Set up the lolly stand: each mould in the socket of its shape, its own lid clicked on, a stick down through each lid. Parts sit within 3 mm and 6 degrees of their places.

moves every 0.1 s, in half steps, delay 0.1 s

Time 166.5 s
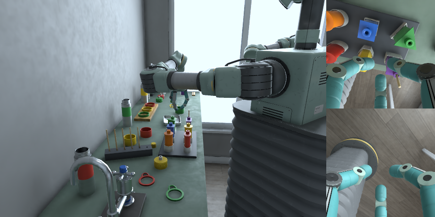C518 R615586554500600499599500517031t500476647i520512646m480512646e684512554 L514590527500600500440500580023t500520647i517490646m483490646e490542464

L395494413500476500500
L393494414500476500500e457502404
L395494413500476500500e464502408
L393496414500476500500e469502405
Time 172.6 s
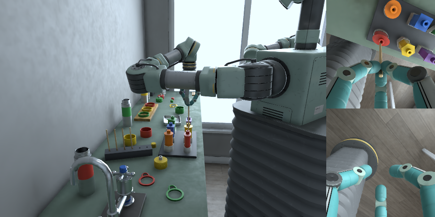C518 R615586554500600499599500517031t500476647i520512646m480512646e684512554 L526574494500600500432500573001t500509646i507496646m492496646e480537447

L497506497
L497512497502500501500
L499518496
L499526498
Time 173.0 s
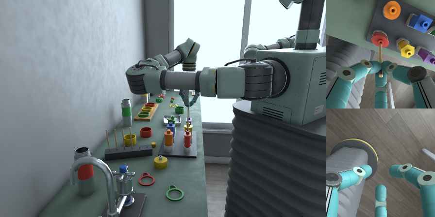C518 R615586554500600499599500517031t500476647i520512646m480512646e684512554 L526576494499600501432499573001t500509646i507496646m492496646e480538446

L499534498
L499546498m507504496
L501556498
L501566498
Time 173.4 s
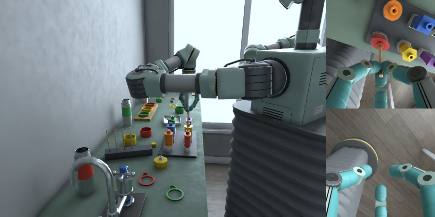C518 R615586554500600499599500517031t500476647i520512646m480512646e684512554 L526583494499600501432499573001t500509646i507496646m492496646e479542445

L501572498
L501570498
L501564498
L501550498
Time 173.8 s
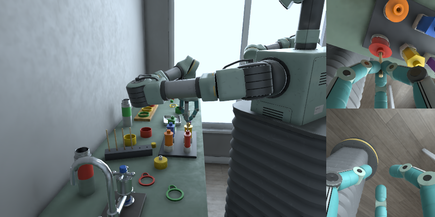C518 R615586554500600499599500517031t500476647i520512646m480512646e684512554 L526595494499600501432499573001t500509646i507496646m492496646e480549444

L501538498
L499526498
L499516498
hold
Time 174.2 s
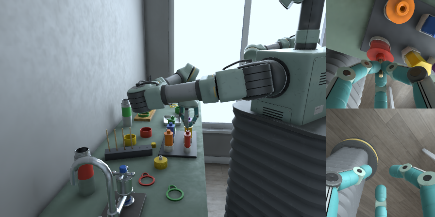C518 R615586554500600499599500517031t500476647i520512646m480512646e684512554 L526601494499600501432499573001t500509646i507496646m492496646e480554442

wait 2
L501500498
Lt500496498i495503497m505503497
Lt500499499i498501499m502501499
L503502497t500501500i501500500m499500500
Lt500502500i502499500m498499500
L501496498t500503500i503498500m497498500
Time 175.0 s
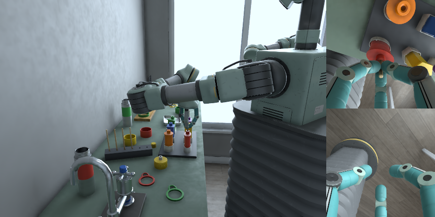C518 R615586554500600499599500517031t500476647i520512646m480512646e684512554 L526602494499600501432499573004t500510646i508496646m491495647e480555442

L501472498t500504500i504498500m496498500
L497444497t500506500i505497500m496497500
L478420496502496499500
L453412495500492500500t500504500i504498500m497498500
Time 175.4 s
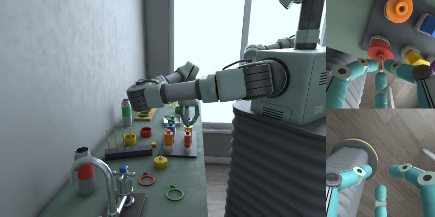C518 R615586554500600499599500517031t500476647i520512646m480512646e684512554 L526597494499600501432499573013t500515646i512493646m487493646e480553443

L419428492500488500500t500504500i504497500m496498500
L392452491500486500500
L372478488500486500500
L366494488500486500500
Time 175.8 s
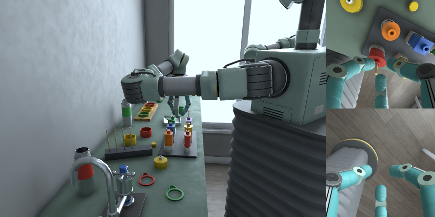C518 R615586554500600499599500517031t500476647i520512646m480512646e684512554 L512586493499600501427499568022t500519646i516490646m483491646e477544436

L366502488500486500500
L366506488500486500500
L366508488500486500500
L366508488500486500500
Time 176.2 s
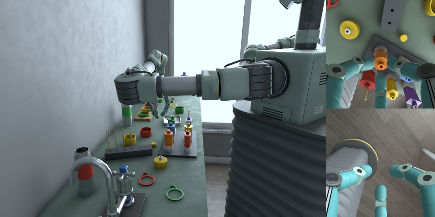C518 R615586554500600499599500517031t500476647i520512646m480512646e684512554 L489587492500600501421500562023t500520646i517490646m483490646e474541424

L370510489501486502500
L378512488501486502500
L402516490501488502500
L429518493e502516508
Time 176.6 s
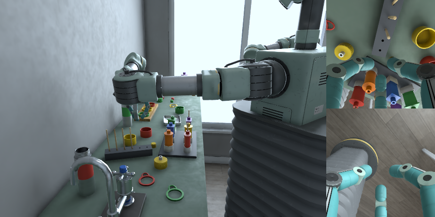C518 R615586554500600499599500517031t500476647i520512646m480512646e684512554 L467589490500600501417500555023t500520646i517490646m483490646e473540420

L462516496e501512512
L485508498501498502500e501512512
Le500502508
hold
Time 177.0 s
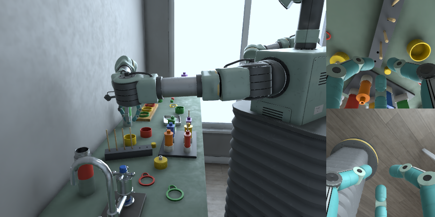C518 R615586554500600499599500517031t500476647i520512646m480512646e684512554 L459592490500600501415500553023t500520646i517490646m483490646e473541420

hold
hold
L502514499t500499500i499501500m502501500
L502532499498500499500t500495498i495503498m506503497
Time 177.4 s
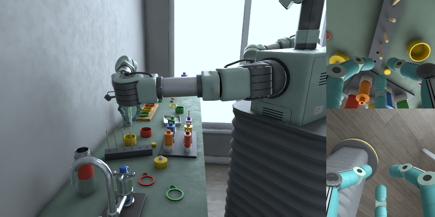C518 R615586554500600499599500517031t500476647i520512646m480512646e684512554 L459592490500600501415499553023t500520646i517490646m483490646e473541420

L502550499t500499500i499501500m501500500
L502554499t500496499i496503498m505502498
L501548498t500498501i498501501m501501501
L501536498t500497501m502501501
